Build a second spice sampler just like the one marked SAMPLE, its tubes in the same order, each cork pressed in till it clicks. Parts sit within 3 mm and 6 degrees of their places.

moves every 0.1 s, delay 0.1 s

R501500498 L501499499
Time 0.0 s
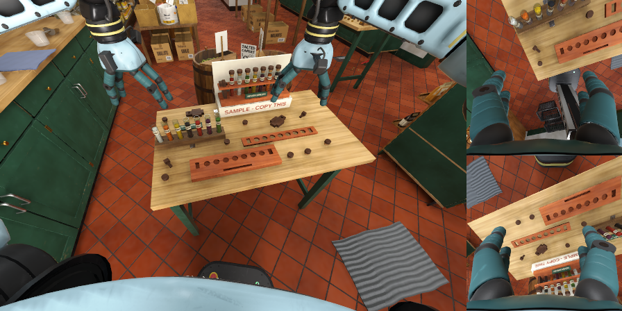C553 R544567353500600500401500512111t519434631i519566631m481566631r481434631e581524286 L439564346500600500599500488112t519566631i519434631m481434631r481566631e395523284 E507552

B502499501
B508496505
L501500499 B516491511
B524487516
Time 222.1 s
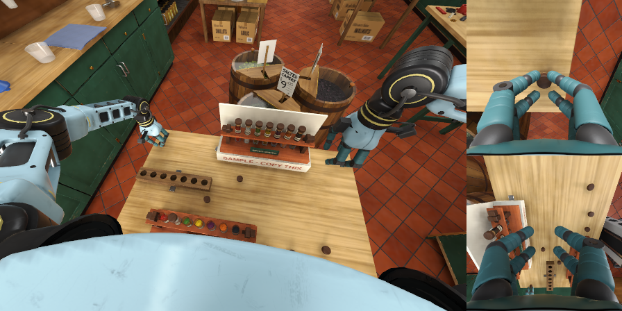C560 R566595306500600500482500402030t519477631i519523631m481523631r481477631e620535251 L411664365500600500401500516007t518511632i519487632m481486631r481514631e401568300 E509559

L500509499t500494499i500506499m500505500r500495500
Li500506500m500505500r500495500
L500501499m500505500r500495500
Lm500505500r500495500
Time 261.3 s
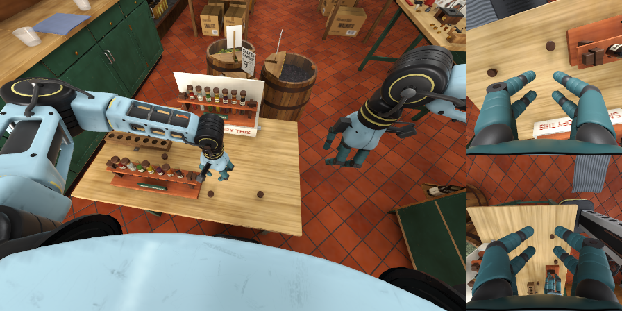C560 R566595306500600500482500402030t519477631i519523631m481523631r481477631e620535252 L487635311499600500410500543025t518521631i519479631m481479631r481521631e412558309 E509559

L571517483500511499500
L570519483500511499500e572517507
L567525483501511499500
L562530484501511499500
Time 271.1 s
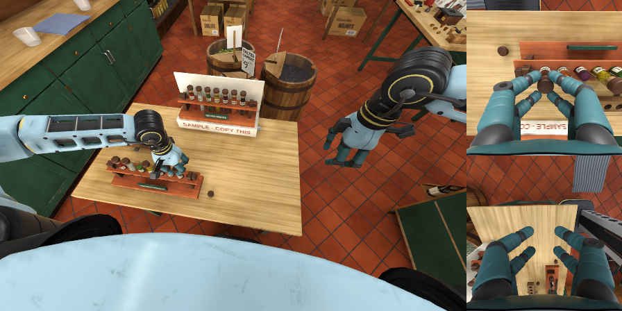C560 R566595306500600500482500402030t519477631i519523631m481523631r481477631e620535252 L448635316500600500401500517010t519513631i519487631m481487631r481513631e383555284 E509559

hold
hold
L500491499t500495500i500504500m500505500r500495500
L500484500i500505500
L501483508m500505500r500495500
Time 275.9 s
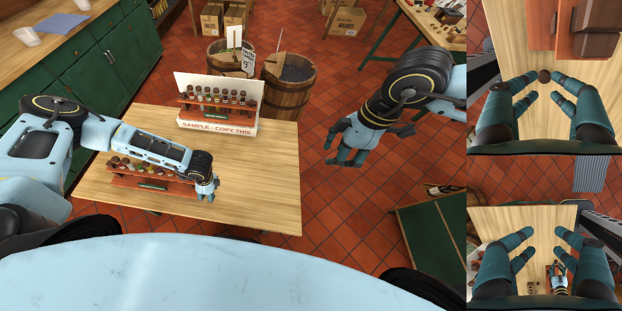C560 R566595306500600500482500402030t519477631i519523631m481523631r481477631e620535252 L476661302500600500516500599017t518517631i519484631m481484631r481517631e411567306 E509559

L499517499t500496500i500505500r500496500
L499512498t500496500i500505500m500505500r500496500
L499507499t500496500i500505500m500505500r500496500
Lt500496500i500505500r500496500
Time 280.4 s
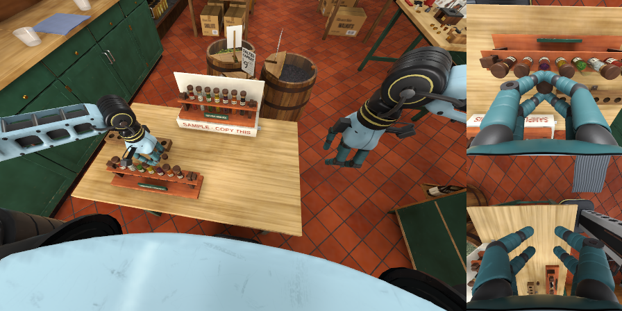C560 R566595306500600500482500402030t519477631i519523631m481523631r481477631e620535252 L428630322500600500401500516000t519505630i519495631m481496631r481506630e377553271 E509559

L499504490
L500505494
L500507497
L500510498
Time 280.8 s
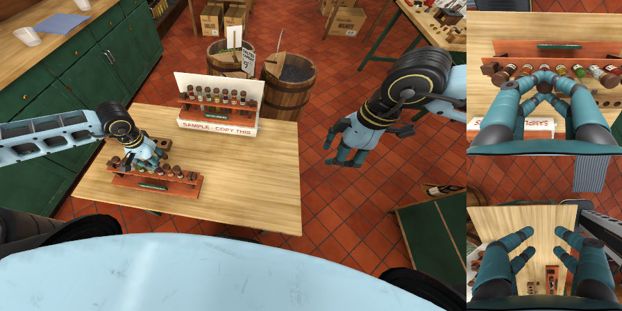C560 R566595306500600500482500402030t519477631i519523631m481523631r481477631e620535252 L428632319500600500401500516000t519505630i519495631m481496631r481506630e376553268 E509559

L500512499
L500510499
hold
hold
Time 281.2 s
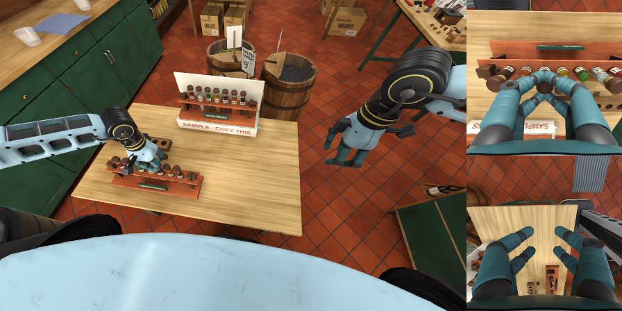C560 R566595306500600500482500402030t519477631i519523631m481523631r481477631e620535252 L428635319500600500401500516000t519505630i519495631m481496631r481506630e376553269 E509559

hold
hold
Lt500483491i500527482m500526483r500475484
Lt500493496i500514491m500513492r500487493
Lt500505500i500497498m500496499r500502499
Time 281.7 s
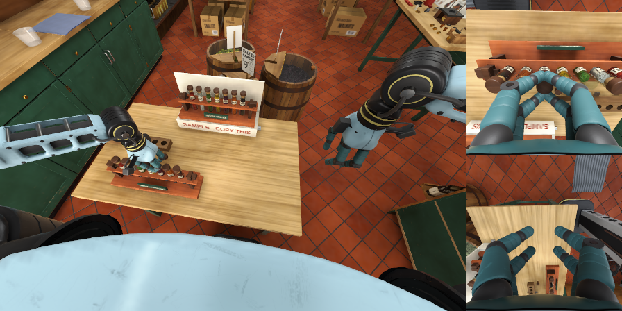C560 R566595306500600500482500402030t519477631i519523631m481523631r481477631e620535252 L428635319500600500401500516000t519505630i519495631m481496631r481506630e376554269 E509559

Lt500509501i500491500m500490500r500508501
hold
Li500493501m500493501
hold
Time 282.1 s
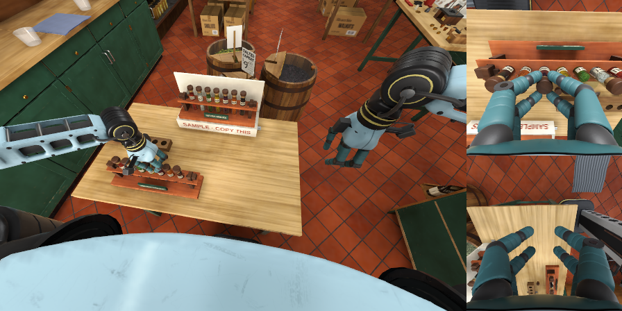C560 R566595306500600500482500402030t519477631i519523631m481523631r481477631e620535252 L428635319500600500401500516009t519513631i519488631m481488630r481512631e376554269 E509559

hold
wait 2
L501491499t500495500i500505500m500505500r500495500
L501484500
L502482508t500495500m500505500r500495500
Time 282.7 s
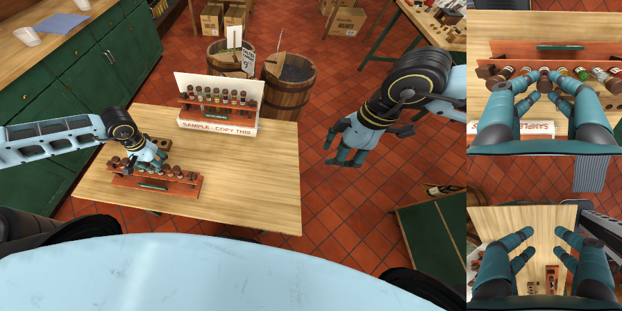C560 R566595306500600500482500402030t519477631i519523631m481523631r481477631e620535252 L428634319500600500401500516008t519512631i519488631m481488631r481512631e376553269 E509559

L503487515t500495500i500505500m500505500r500495500
L503496515t500495500i500505500m500505500r500495500
L501502510i500505500m500505500r500495500
L501506503t500497499i500505498m500505498r500495498
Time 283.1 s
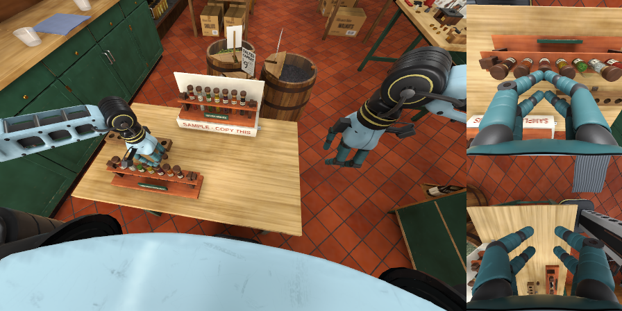C560 R566595306500600500482500402030t519477631i519523631m481523631r481477631e620535252 L429631323500600500401500516000t519506631i519492631m481493631r481507631e377553271 E509559

L500508500t500495498i500507497m500507497r500493497
L500508498
L500508498t500493497i500511495m500511495r500489495
L500508499t500486493i500521489m500522488r500478488
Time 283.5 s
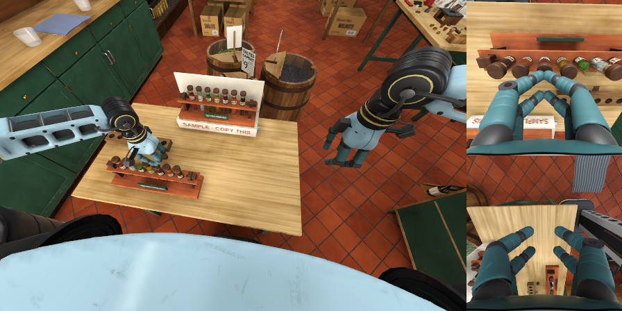C560 R566595306500600500482500402030t519477631i519523631m481523631r481477631e620535252 L428632324499600500401499516000t519506631i519493631m481494631r481506631e377553273 E509559

Lt500479488i500531480m500531479r500469479
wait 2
Li500529481
hold
L498503499t500483491i500526484m500526483r500474483
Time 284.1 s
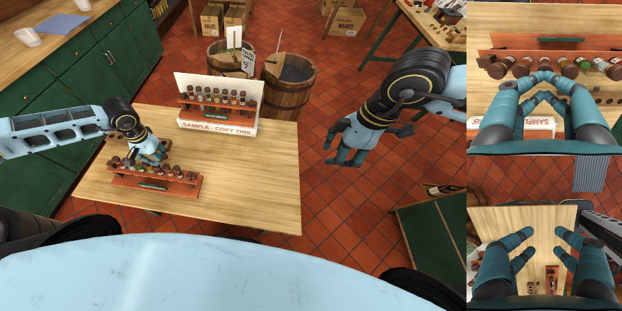C560 R566595306500600500483500402030t519477631i519523631m481523631r481477631e620535253 L429633325499600500401499516000t519505630i519495630m481495631r481505631e377553274 E509559

L498496499t500496496i500510493m500510492r500490492
L497487503500497500500t500511500i500491500m500491499r500509499
L495477510501492500500t500516501i500484501m500484500r500516500
L491481521501487500500
L487500532501483500500e507497518
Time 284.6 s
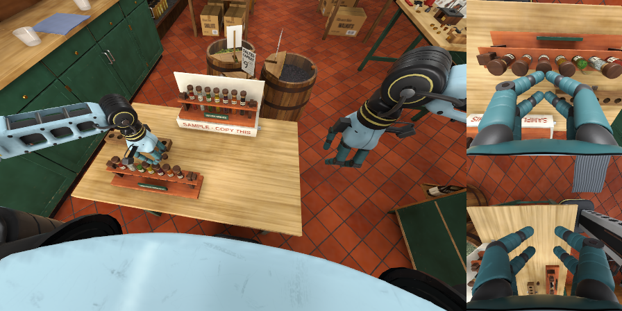C560 R566595306500600500482500402030t519477631i519523631m481523631r481477631e620535252 L428630325499600500401500513007t519513630i519490630m481490630r481510630e377553272 E509559

L484521540500481500500e512500527
L482537542500479500500e516503532
L483545539501479500500
L485551534501479501500
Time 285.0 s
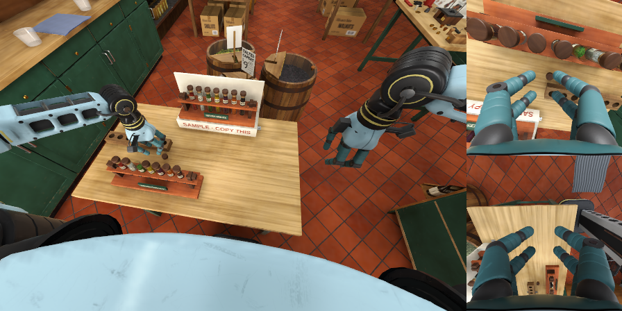C560 R566595306500600500482500402030t519477631i519523631m481523631r481477631e620535252 L424633337500600499400500494025t519521631i519479631m481479631r481521631e380553279 E509559

L488551525502480501500
L492548516502482501500
L495538509502487500500
L498527504
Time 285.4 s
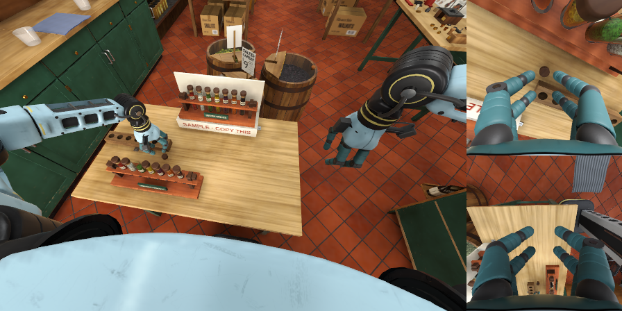C560 R566595306500600500482500402030t519477631i519523631m481523631r481477631e620535252 L419650346499600499405499469026t519521631i519479631m481479631r481521631e387558289 E509559

L499516501
L500509499501499500500
hold
hold
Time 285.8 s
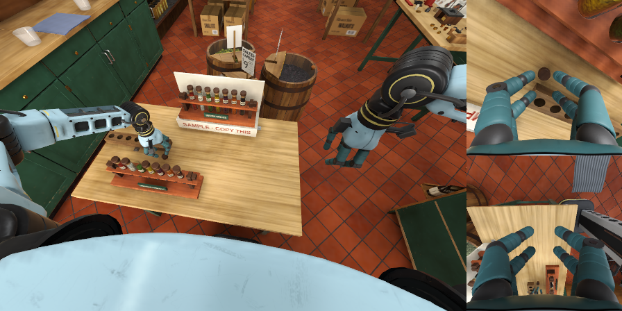C560 R566595306500600500482500402030t519477631i519523631m481523631r481477631e620535252 L419656347500600500406500465026t519521631i519479631m481479631r481521631e388559290 E509559

hold
hold
L500507499t500495500i500505500m500504500r500496500
L500514499
L500521499t500495500i500505500m500504500r500496500
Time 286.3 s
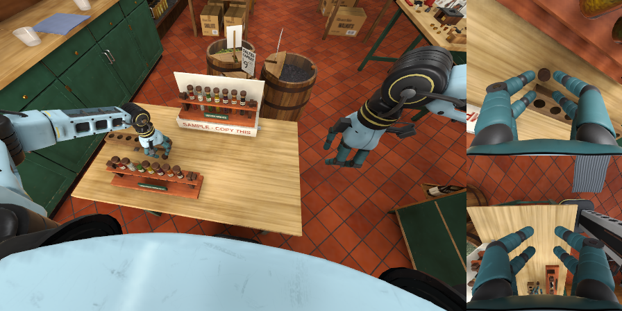C560 R566595306500600500482500402030t519477631i519523631m481523631r481477631e620535252 L419657347500600500406500465025t519520631i519479631m481479631r481521631e389560290 E509559

L501523499500499500500t500495500i500505500m500504500r500496500
L501521498t500495500i500505500m500504500r500496500
L500517498t500495500i500505500m500504500r500496500
L500511499t500495500i500505500m500504500r500496500
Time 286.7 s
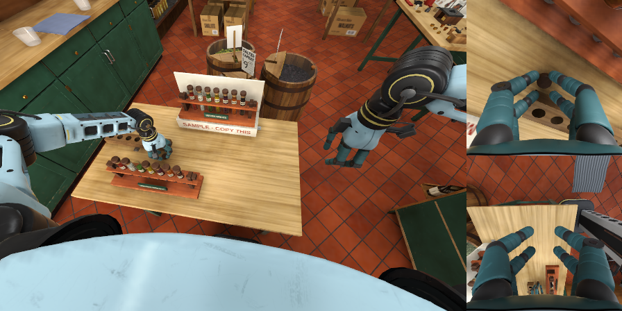C560 R566595306500600500482500402030t519477631i519523631m481523631r481477631e620535252 L419664347500600500406500465012t519513631i519486631m481484631r481516631e391563292 E509559

L500506499t500495500i500505500m500504500r500496500
Lt500495500i500505500m500504500r500496500
Lt500495500i500505500m500504500r500496500
L500500499i500505500m500504500r500496500
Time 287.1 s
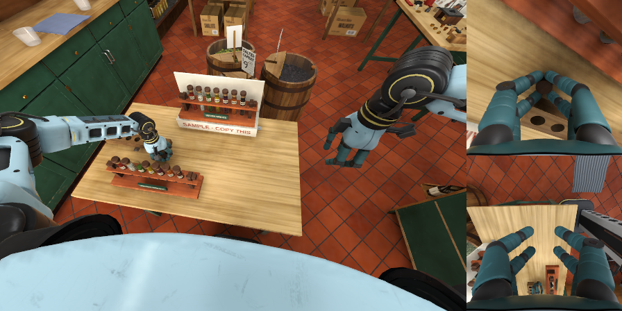C560 R566595306500600500482500402030t519477631i519523631m481523631r481477631e620535252 L419667347500600500407500464000t519507631i519491631m481489631r481511631e392564293 E509559

Lm500504500r500496500
Li500502499m500501500r500499500
Lt500491495i500513493m500511495r500489495
Lt500483490i500525485m500522487r500478487
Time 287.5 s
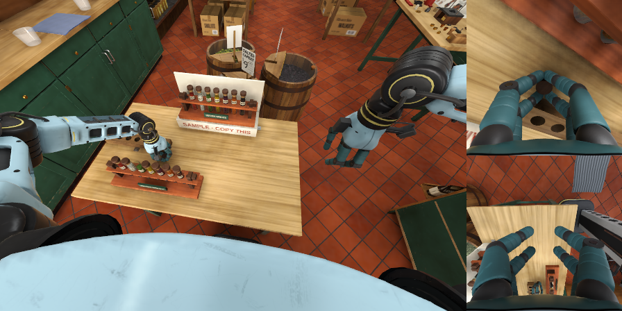C560 R566595306500600500482500402030t519477631i519523631m481523631r481477631e620535252 L419667347500600500407500464000t519506632i519492632m481491631r481508631e392564293 E509559

Lt500478487i500532478m500529481r500471481
Lt500484492i500525486m500520489r500480489
Lt500486493i500524487m500518490r500482490
hold
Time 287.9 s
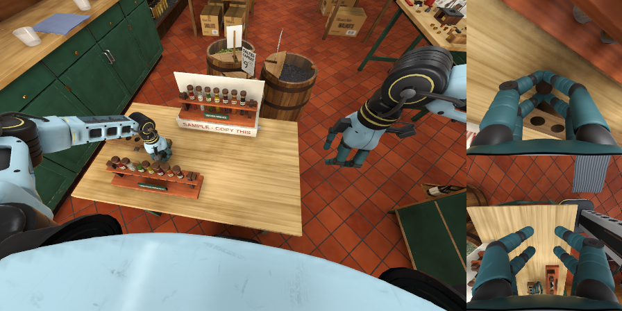C560 R566595306500600500482500402030t519477631i519523631m481523631r481477631e620535252 L419667347500600500407500464000t519504631i519494631m481495629r481505629e392564293 E509559

hold
L500493499
L500486499500501500500
L500471499500503500500t499485492
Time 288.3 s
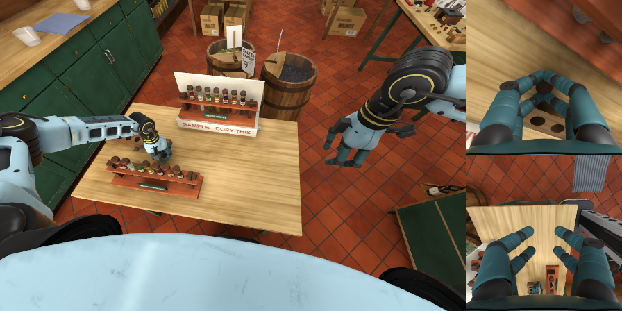C560 R566595306500600500482500402030t519477631i519523631m481523631r481477631e620535252 L419667347500600500407500464000t519504631i519494632m481495629r481505629e392564293 E509559

L500457498500505500500e487480490
L500444497500507500500i500525485m500520489r500480489e484476486
L499436495500509500500t500483490i500528482m500523486r500478486
L497431493499510500500t500481489i500530480m500525484r500475484
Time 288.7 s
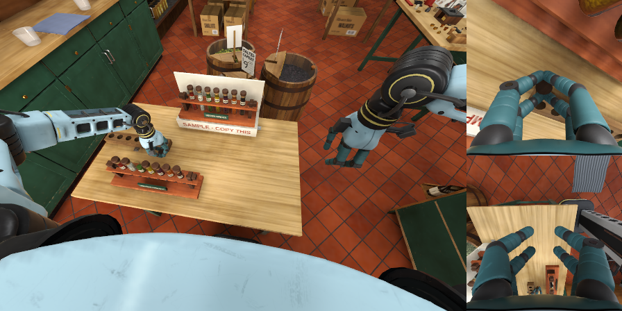C560 R566595306500600500482500402030t519477631i519523631m481523631r481477631e620535251 L419655347500600501405500469000t519504631i519494632m481495629r481505629e388559289 E509559

L495430490499510500500t500480488i500531479m500526483r500474483
L494429488499510500500
L493430485499510500500
L492430483499510500500
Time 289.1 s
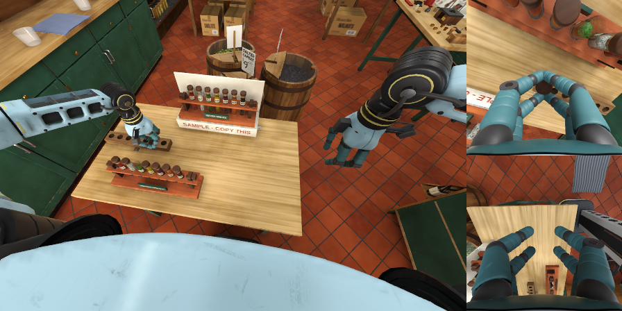C560 R566595306500600500482500402030t519477631i519523631m481523631r481477631e620535252 L418634345500600501402500479000t519504631i519494631m481495629r481505629e382553281 E509559

L491431482499510500500
L490432480499510500500
L489435478499510501500
L486449474499510501500
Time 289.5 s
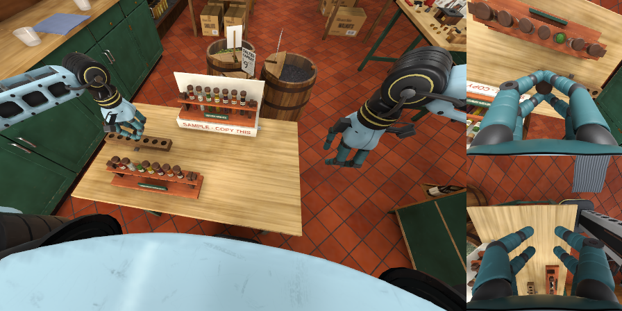C560 R566595306500600500482500402030t519477631i519523631m481523631r481477631e620535252 L415612340500600501401500490000t519504631i519494631m481495629r481505629e377550272 E509559

L484469471499511501500
L487503475499511500500
L491535482499510500500
L495557490499510500500t499482490i500528482m500523486r500477486
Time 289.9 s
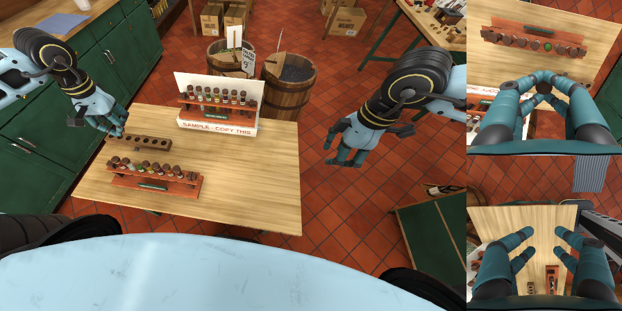C560 R566595306500600500483500402030t519477631i519523631m481523631r481477631e620535252 L410600332500600501400500501000t519504631i519494631m481495629r481505629e374550264 E509559

L498565495499510500500t499485492i500525485m500520489r500481489
L499561498500509500500t499483490i500528482m500522486r500478486
L500551498500507500500t500481489i500530480m500525484r500475484
L500537498501505500500t500480488i500531479m500526483r500474483
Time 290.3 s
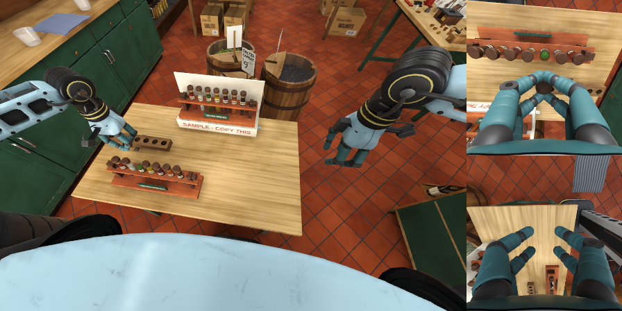C560 R566595306500600500482500402030t519477631i519523631m481523631r481477631e620535252 L409619330500600500401500512000t519504631i519494632m481495630r481505629e374552263 E509559

L500524498
L500513498
hold
L501502499t500485492i500524485m500519489r500481489
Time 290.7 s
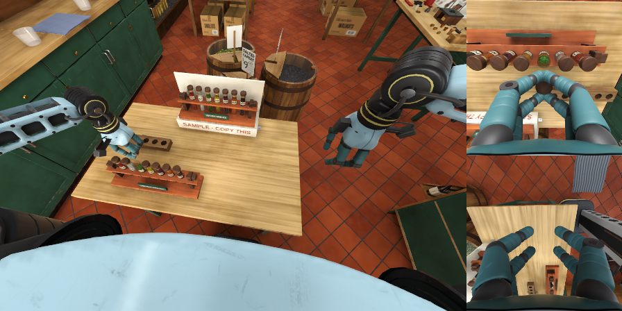C560 R566595306500600500482500402030t519477631i519523631m481523631r481477631e620535252 L409629329500600500401500516000t519504630i519494631m481495630r481505629e375552264 E509559

Li500523487m500518490r500482490
hold
Lt499486492i500524486
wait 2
L499500492
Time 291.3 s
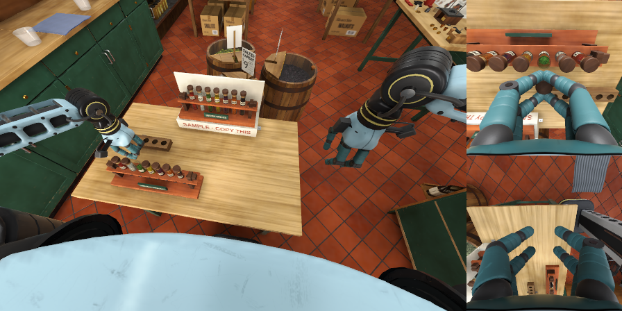C560 R566595306500600500482500402030t519477631i519523631m481523631r481477631e620535252 L409629329500600500401500516000t519504631i519494632m481495630r481505630e375552264 E509559

L498501486
L497503481
L497503480
L498504484499500500500
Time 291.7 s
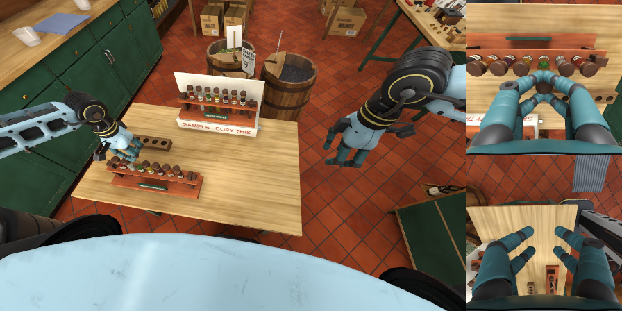C560 R566595306500600500482500402030t519477631i519523631m481523631r481477631e620535252 L409630326500600501401500517000t519504630i519494632m481495630r481505630e374552261 E509559

L499504489
L499506495
L500507498
L500510499
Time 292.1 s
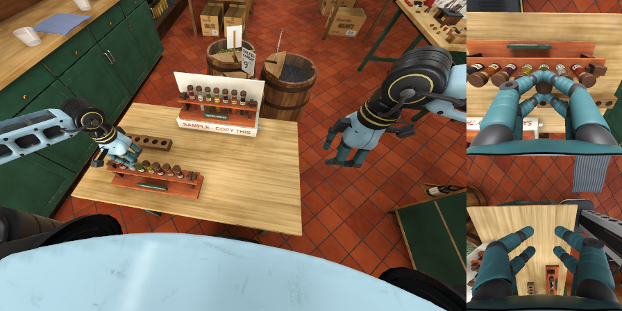C560 R566595306500600500482500402030t519477631i519523631m481523631r481477631e620535252 L408632323500600500401500517000t519504630i519494632m481495630r481505630e374552259 E509559

L500512498
L500510498
hold
hold
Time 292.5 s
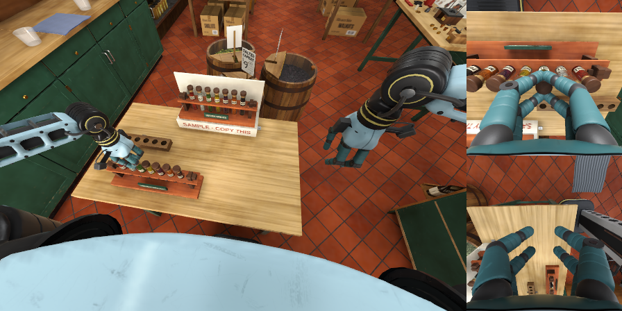C560 R566595306500600500482500402030t519477631i519523631m481523631r481477631e620535252 L408635322500600499401500517000t519504630i519494632m481495630r481505630e374552260 E509559

hold
hold
Lt500488493i500521488m500516491r500484491
Lt500496497i500510494m500507496r500493496
Lt500506500i500497498m500496500r500505500
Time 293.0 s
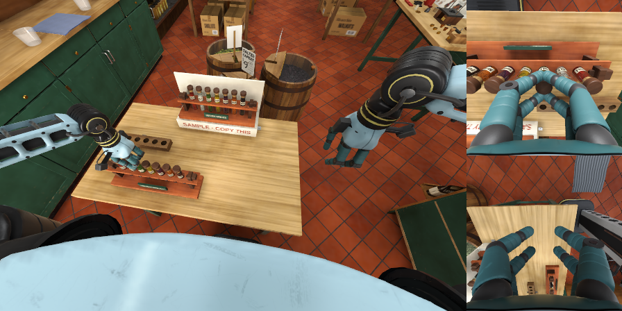C560 R566595306500600500482500402030t519477631i519523631m481523631r481477631e620535252 L408635322500600500401500517000t519504630i519494632m481494630r481505630e374553260 E509559

Lt500509501i500492500m500492502r500509502
hold
Lt500506501i500493501m500494502
Lt500502500i500497500m500497500
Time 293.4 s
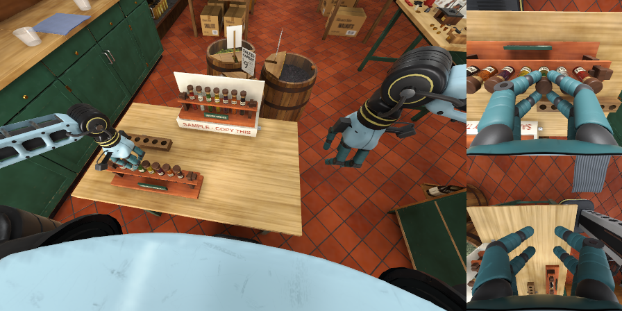C560 R566595306500600500482500402030t519477631i519523631m481523631r481477631e620535252 L408635322500600500401500517009t519513631i519488631m481488631r481513631e374553260 E509559

Li500499500r500501500
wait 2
L501491499t500495500i500505500m500505500r500494500
L501483500
L502482508t500495500i500505500
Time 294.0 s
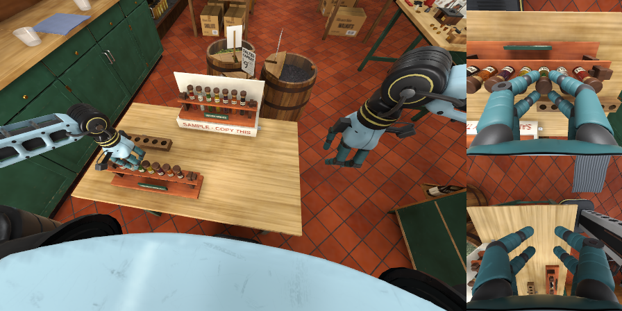C560 R566595306500600500482500402030t519477631i519523631m481523631r481477631e620535252 L408635322500600500401500517010t519513631i519486631m481487631r481513631e374552260 E509559

L503487516t500495500i500505500m500505500r500494500
L503496515t500495500i500505500m500505500r500495500
L503502510i500505500m500505500
L501506503t500496499i500506498m500505498r500494498
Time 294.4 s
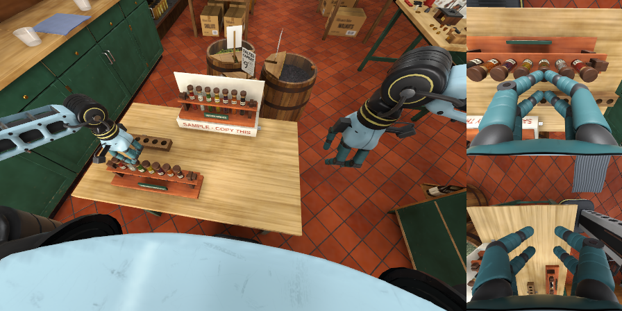C560 R566595306500600500482500402030t519477631i519523631m481523631r481477631e620535252 L409631326500600500401500517000t519507631i519492631m481492631r481507632e374552262 E509559

L500508500t500495498i500508497m500507497r500492496
L500508498i500506497m500506497r500493497
L500508498t500492496i500511495m500511495r500488494
Lt500485492i500522488m500522488r500478487
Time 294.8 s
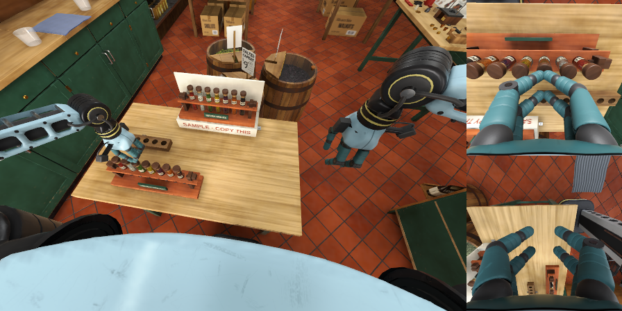C560 R566595306500600500482500402030t519477631i519523631m481523631r481477631e620535252 L409632328500600500401500517000t519505631i519493631m481493631r481506632e374553264 E509559

Lt500479487i500531479m500531479r500469478
hold
Lt500480488i500530480
Lm500529480
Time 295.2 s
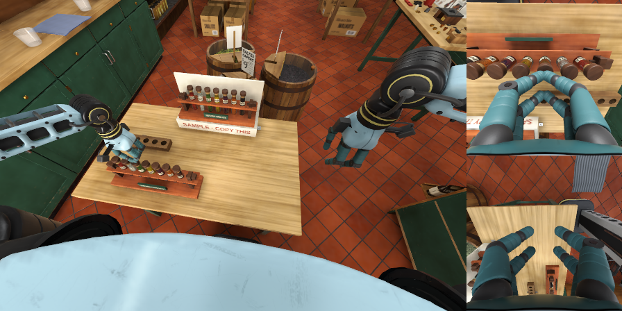C560 R566595306500600500482500402030t519477631i519523631m481523631r481477631e620535253 L409632328500600499401500517000t519504630i519494630m481495631r481505631e374553265 E509559

hold
L498502499t500484491i500526484m500525484r500474483
L498495499t500500498i500507495m500507494r500493494
L500483501t500515501i500484501m500483500r500517500
L502468505t500521501i500475501m500475500r500526500
L506454510
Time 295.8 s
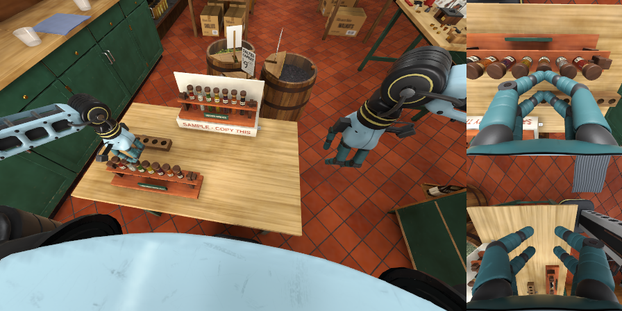C560 R566595306500600500482500402030t519477631i519523631m481523631r481477631e620535252 L409631327500600499401500517000t519508630i519493630m481493630r481506630e375552263 E509559

L510447515t500515500
L512443521
L514442525
L513445525
